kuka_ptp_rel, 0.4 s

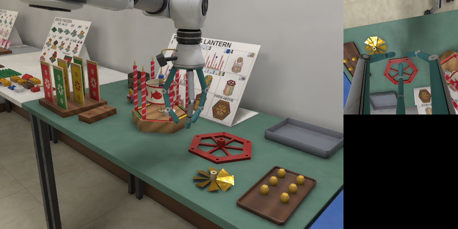R joints 93 111 -99 112 87 -82 -27, 280 -666 122, 0 1 -100, 88 48 0, 37, tips 0 -25 199, 21 12 200, -21 12 199. Torso joints 328. Base. Camera -477 -921 448, 87 34 -36, 37 -93 1

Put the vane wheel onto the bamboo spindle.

PTP_REL {A1 -1.19, A2 0.60, A3 -5.72, A4 -11.06, A5 1.39, A6 7.53, A7 -10.67}
SET_torso({t1 -1.2})
